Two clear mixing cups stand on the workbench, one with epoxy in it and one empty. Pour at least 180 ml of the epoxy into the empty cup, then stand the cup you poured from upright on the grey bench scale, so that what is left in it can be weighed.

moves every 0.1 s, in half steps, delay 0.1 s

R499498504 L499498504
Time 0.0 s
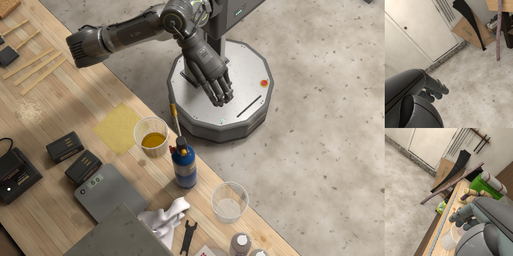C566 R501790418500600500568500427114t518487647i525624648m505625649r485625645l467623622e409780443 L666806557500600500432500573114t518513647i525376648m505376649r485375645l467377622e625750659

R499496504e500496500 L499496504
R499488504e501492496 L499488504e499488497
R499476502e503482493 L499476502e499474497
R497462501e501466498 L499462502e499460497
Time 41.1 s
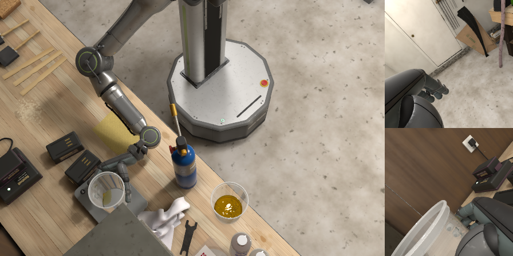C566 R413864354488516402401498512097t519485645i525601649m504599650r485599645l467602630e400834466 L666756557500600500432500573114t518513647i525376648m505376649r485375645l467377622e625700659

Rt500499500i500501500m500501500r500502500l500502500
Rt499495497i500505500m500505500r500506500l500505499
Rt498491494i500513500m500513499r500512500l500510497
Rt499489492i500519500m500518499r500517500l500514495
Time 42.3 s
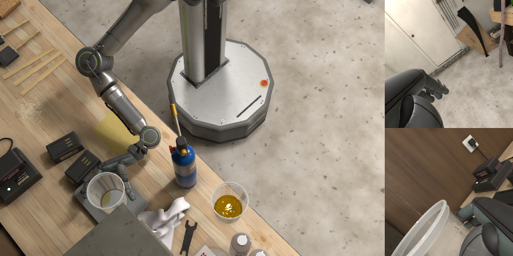C566 R413864354488516402401498512114t518472638i525624648m504629647r485629642l467627620e400834466 L666756557500600500432500573114t518513647i525376648m505376649r485375645l467377622e625700659

Rt502500501
Rt502500501
Rt501503501
Rt501504501
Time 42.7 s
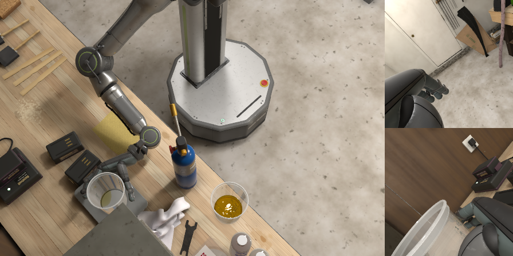C566 R413864354488516402401498512114t519473640i525625648m504629647r485629642l467627620e400834466 L666756557500600500432500573114t518513647i525376648m505376649r485375645l467377622e625700659

Rt498504502
Rt498503502
Rt499501500i500505497m500502498r500502499l500502499
R502494507t499496497i500509495m500506496r500506497l500505496
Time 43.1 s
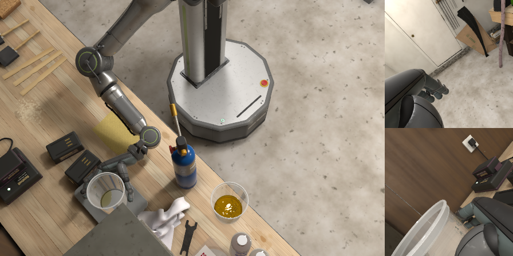C566 R413864354488516402401498512114t518478642i525625648m504629647r485629642l467627620e400834466 L666756557500600500432500573114t518513647i525376648m505376649r485375645l467377622e625700659

R502492512t503492495i500512492m500509494r500509494l501506496
R505486521498500499500t501493496i501512492
R508478535496500499500t499497498i501507494r500504497l499505496
R512468552494498498500t498500500i500503498l499504497
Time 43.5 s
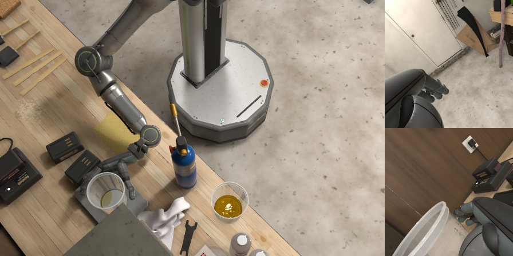C566 R414863355488516402401498512114t520472638i525635642m504637642r485637637l468632616e400833467 L666756557500600500432500573114t518513647i525376648m505376649r485375645l467377622e625700659

R513460565494498498500t499502501
R514450579494496498500
R517442588496496499500
R517438593498494499500
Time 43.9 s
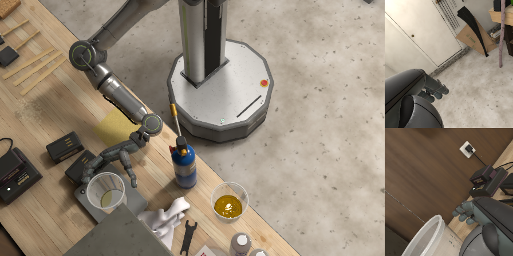C566 R416857365489513401401500511114t518473639i525638640m504638641r485639636l466636613e394829471 L666756557500600500432500573114t518513647i525376648m505376649r485375645l467377622e625700659

R516434595497492501500
R515432588497490501500
R514434579497490501500
R510444562500492500500
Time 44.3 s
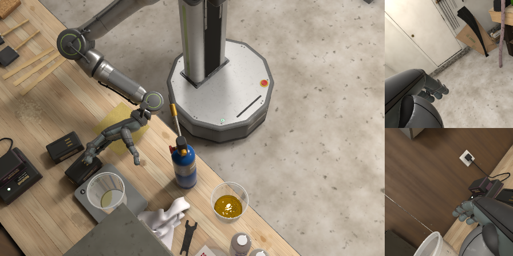C566 R419847380493513401400500507114t518473639i525638640m504638641r485639636l466636613e386817475 L666756557500600500432500573114t518513647i525376648m505376649r485375645l467377622e625700659

R508460544500494500500
R505476526
hold
R500494504
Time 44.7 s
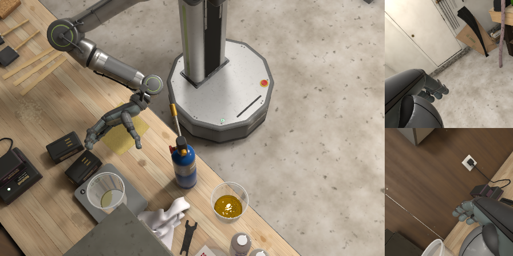C566 R421840389497513401400500503114t518473639i525638640m504638641r485639636l466636613e382807476 L666756557500600500432500573114t518513647i525376648m505376649r485375645l467377622e625700659

hold
hold
hold
hold
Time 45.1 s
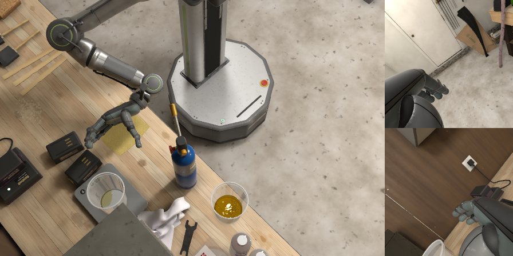C566 R421839389497513401400500503114t518473639i525638640m504638641r485639636l466636613e382806476 L666756557500600500432500573114t518513647i525376648m505376649r485375645l467377622e625700659

hold
hold
hold
hold
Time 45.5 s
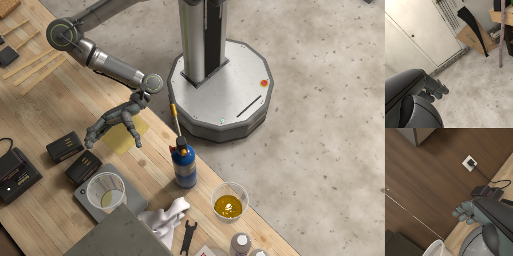C566 R421839389497513401400500503114t518473639i525638640m504638641r485639636l466636613e382806476 L666756557500600500432500573114t518513647i525376648m505376649r485375645l467377622e625700659

hold
hold
hold
hold
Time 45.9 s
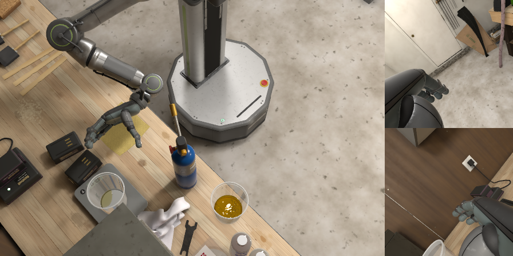C566 R421839389497513401400500503114t518473639i525638640m504638641r485639636l466636613e382806476 L666756557500600500432500573114t518513647i525376648m505376649r485375645l467377622e625700659

hold
hold
hold
hold
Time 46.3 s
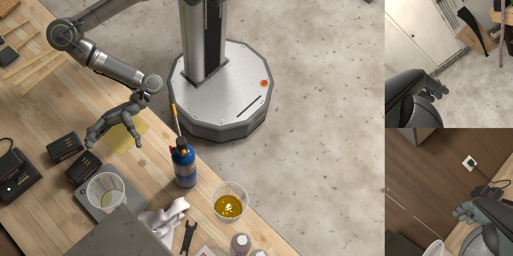C566 R421839389497513401400500503114t518473639i525638640m504638641r485639636l466636613e382806476 L666756557500600500432500573114t518513647i525376648m505376649r485375645l467377622e625700659

hold
hold
hold
hold
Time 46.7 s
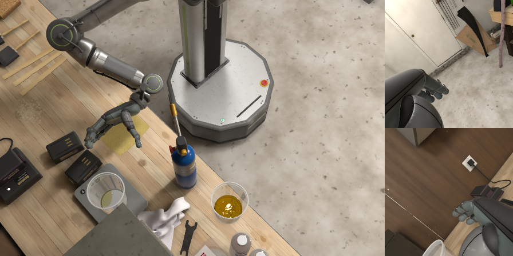C566 R421839389497513401400500503114t518473639i525638640m504638641r485639636l466636613e382806476 L666756557500600500432500573114t518513647i525376648m505376649r485375645l467377622e625700659

hold
hold
hold
hold
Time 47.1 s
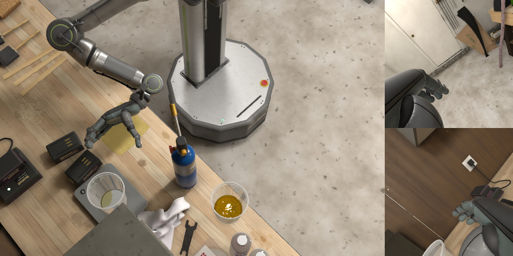C566 R421839389497513401400500503114t518473639i525638640m504638641r485639636l466636613e382806476 L666756557500600500432500573114t518513647i525376648m505376649r485375645l467377622e625700659

hold
hold
hold
hold
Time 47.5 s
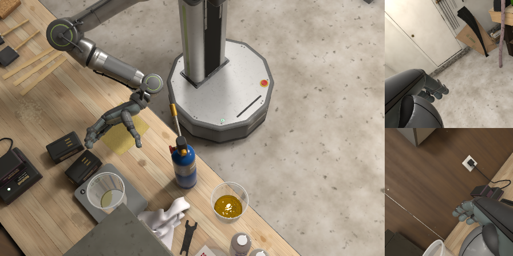C566 R421839389497513401400500503114t518473639i525638640m504638641r485639636l466636613e382806476 L666756557500600500432500573114t518513647i525376648m505376649r485375645l467377622e625700659

hold
hold
hold
hold
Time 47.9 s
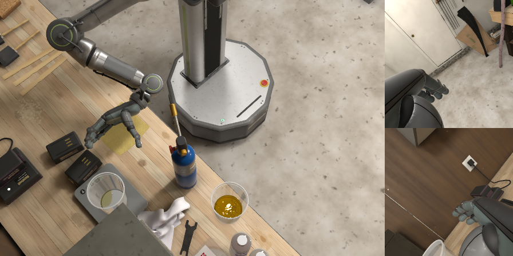C566 R421839389497513401400500503114t518473639i525638640m504638641r485639636l466636613e382806476 L666756557500600500432500573114t518513647i525376648m505376649r485375645l467377622e625700659

done
